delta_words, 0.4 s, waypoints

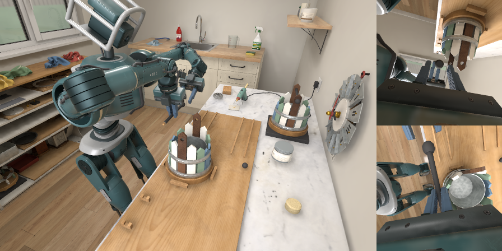R -53 409 751, 9 97 24, 93 0 -36, 10. L -8 400 868, -32 47 -82, 93 1 -36, 40. Base. Camera 1501, 1 53 85, 100 -2 0

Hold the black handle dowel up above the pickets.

R right 0 close 10 L left 8 down 13 near 21 tipaway 0 B500500500
